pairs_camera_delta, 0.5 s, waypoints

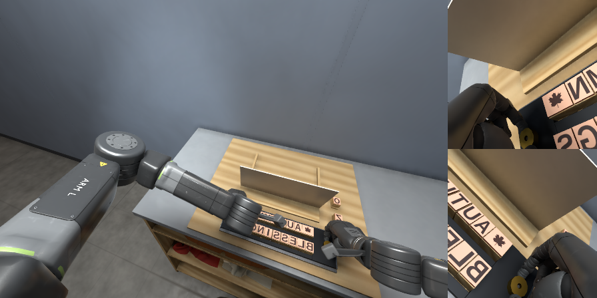R 317 291 548, -1 74 67, 13 -66 74, 9, tips 14 30 124, 16 65 125, 6 44 70, -9 40 63, -21 39 57. L 32 219 625, -21 70 68, -14 67 -73, 10, tips 15 -29 124, 15 -64 125, 7 -44 71, -10 -40 62, -21 -39 56. Base. Head 7 42. Camera 1488, 0 -74 -67

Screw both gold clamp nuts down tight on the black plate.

R: position x=+0 y=-1 z=+1 rotation rx=+0.2 ry=+47.0 rz=+42.1 grip=-9 thumb thumb_x=+3 thumb_y=+9 thumb_z=-2 index index_x=+1 index_y=-8 index_z=-1 middle middle_x=+0 middle_y=+0 middle_z=-6 ring ring_x=-1 ring_y=+1 ring_z=-5 little little_x=+0 little_y=+1 little_z=-3 | L: position x=-1 y=+1 z=+0 rotation rx=-0.2 ry=+46.4 rz=+42.4 grip=-10 thumb thumb_x=+0 thumb_y=-10 thumb_z=-3 index index_x=+2 index_y=+9 index_z=-3 middle middle_x=+0 middle_y=+0 middle_z=-6 ring ring_x=+0 ring_y=+0 ring_z=-4 little little_x=+0 little_y=-1 little_z=-4
